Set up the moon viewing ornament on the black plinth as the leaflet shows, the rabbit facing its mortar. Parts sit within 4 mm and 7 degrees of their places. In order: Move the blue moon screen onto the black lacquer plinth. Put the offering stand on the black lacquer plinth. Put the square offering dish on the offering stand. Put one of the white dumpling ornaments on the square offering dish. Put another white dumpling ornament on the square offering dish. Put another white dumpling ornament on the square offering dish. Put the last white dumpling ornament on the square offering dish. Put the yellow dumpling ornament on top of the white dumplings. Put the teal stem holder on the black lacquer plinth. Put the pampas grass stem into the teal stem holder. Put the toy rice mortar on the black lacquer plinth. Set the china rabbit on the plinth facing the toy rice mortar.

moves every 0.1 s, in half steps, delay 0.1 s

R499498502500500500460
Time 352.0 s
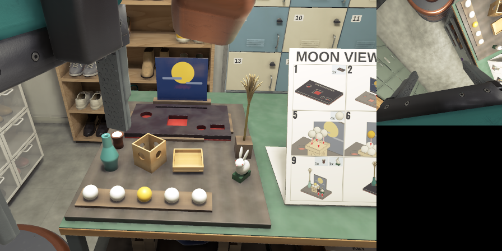C531 R480532290500600500536500593110

R499500512500500500460
R500502527500500500460
R501506553500498497460
R503510578498496496460
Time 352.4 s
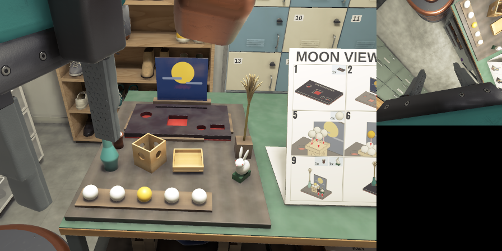C531 R480532294500600500536500593049

R507514603498494496479
R508518622499494494500
R509520632499494494500
R509520635500494493500
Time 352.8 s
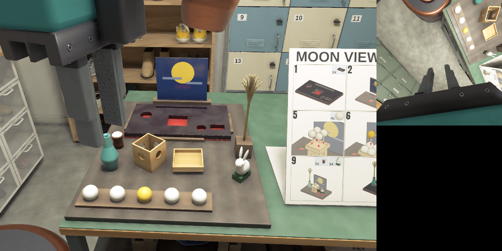C531 R482535311503600499533500595028

R510520637499492492500
R510520637499492492500
R511522639499490492500
R510520637499492492500
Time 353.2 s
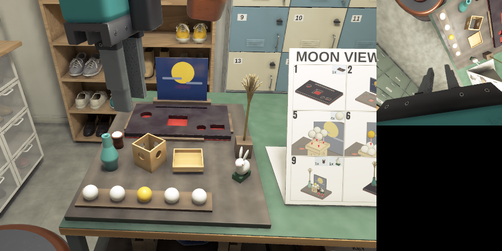C531 R484539334507600497528501596028

R510520637499490492500
R510520637499492492500
R511522639501490491500
R511522639501490491500
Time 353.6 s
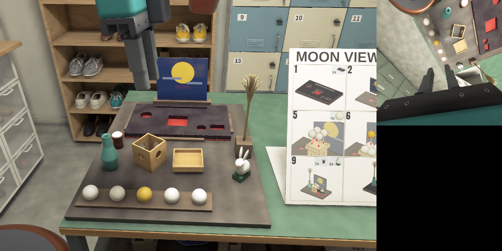C531 R485542356511599496523501597028

R512520637501490491500
R510520637499490492500
R510522637500490490500
R510522637500490490500
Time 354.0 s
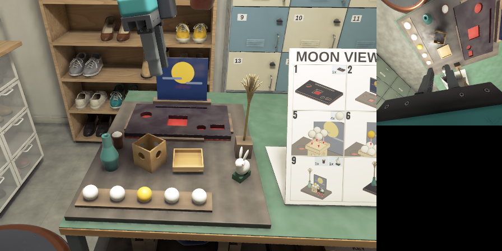C531 R488546378516599496518501598028

R511522639501490491500
R511520639501490491500
R511520639500492493500
R511520636500492493500
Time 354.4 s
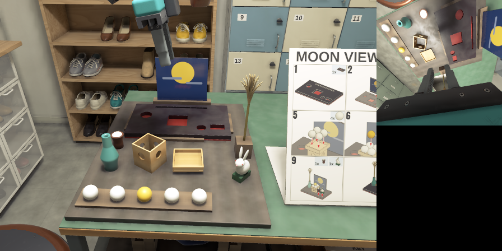C531 R490550401521598497512501599028

R511520636500492493500
R511522636501492491500
R510522637501492491500
R510522637500492493500
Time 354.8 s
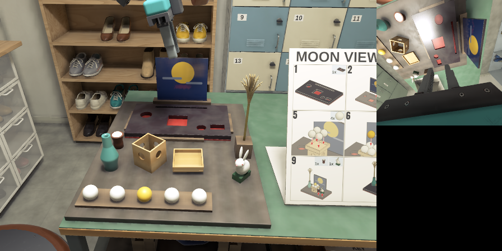C531 R492554423526597497508501600028

R509524632502492494500
R511526621501494496500
R509530597502496497500
R509530570
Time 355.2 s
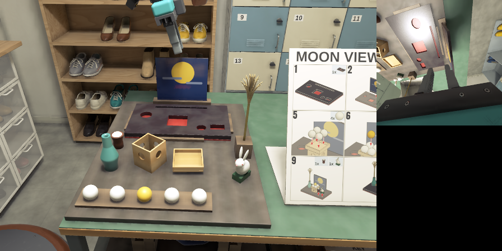C531 R494558443528596498505501600028

R505524541501498498500
hold
hold
R497498500
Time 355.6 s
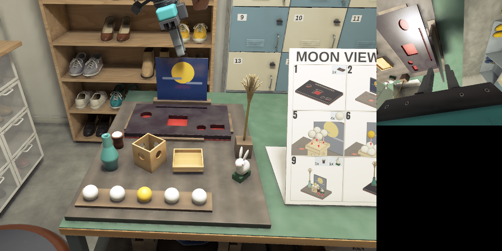C531 R495562449529596499504500600028

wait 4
R497496498
R495494496
hold
hold
hold
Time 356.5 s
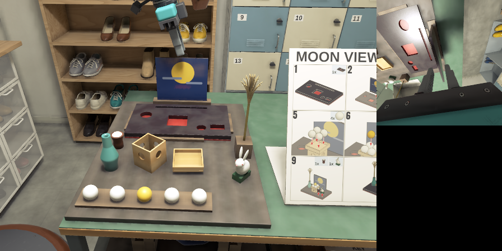C531 R494561448529596499504500600028

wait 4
R498514499
R501532498
R504550498
R506556499
R504548498
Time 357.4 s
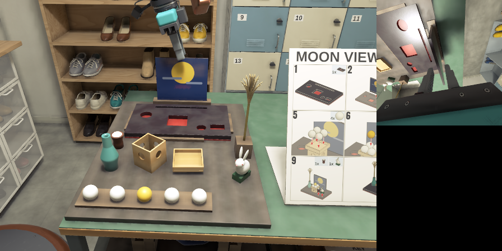C531 R495567448529596499504500600028

R503534500
R501518498501500498500
hold
hold
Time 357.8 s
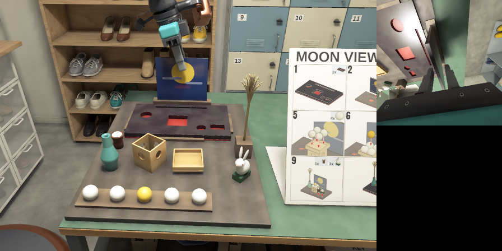C531 R496573448529596499504500600028

hold
R497498500500500500472
hold
hold
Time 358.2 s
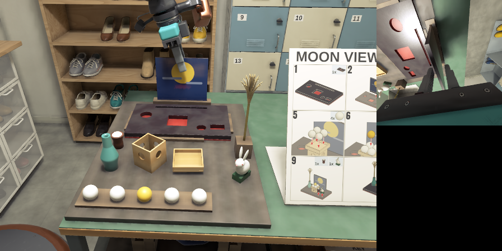C531 R496573448529596499504500600020

hold
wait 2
R497478498
R497462498
R497450498
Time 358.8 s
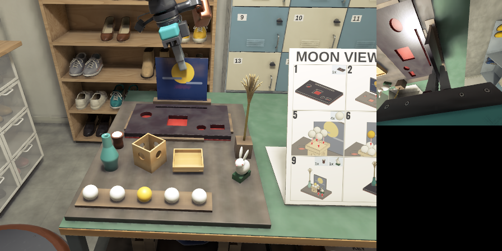C531 R496572449529596499504500600006

R497452498
R498468499
hold
hold
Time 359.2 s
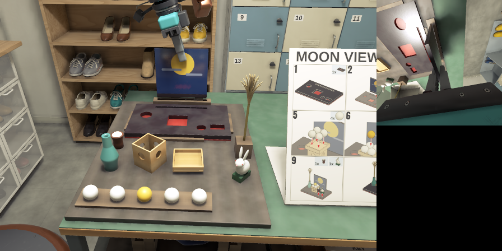C531 R496565448529596499504500600006

hold
R496496485
R495496469
R493498451
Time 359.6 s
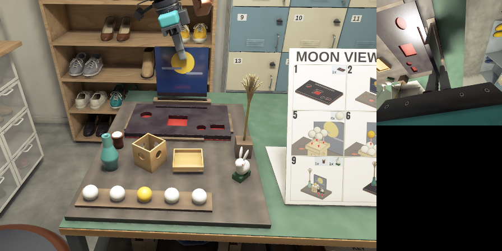C531 R496565447529596499504500600006

R495502442498502499500
R494506447
R496510458
R496506475
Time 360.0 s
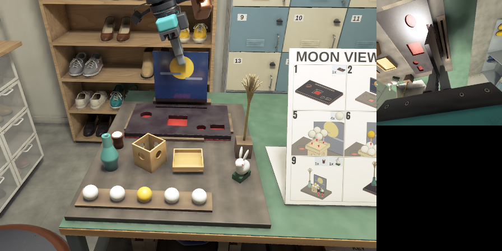C531 R495566438529596498505500600006

hold
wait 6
R498498499
R498500499502498501500
R498504499
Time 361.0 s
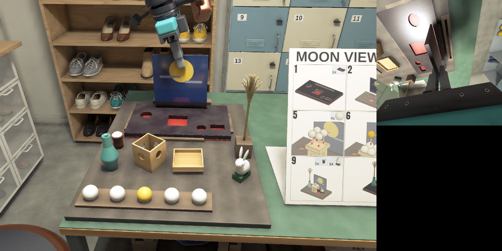C531 R495567437529596498505501600006

R498508499
R498510499
R497510500
R496510499
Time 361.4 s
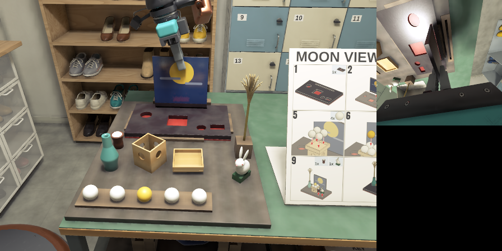C531 R496569437529596499504500600006

R496510499
R497512498
R497512498
R498510499
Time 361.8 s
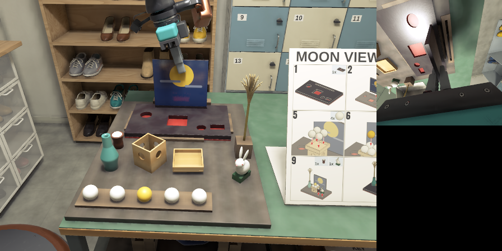C531 R495571437529596499504500600006

hold
R498496499
R498496499
hold
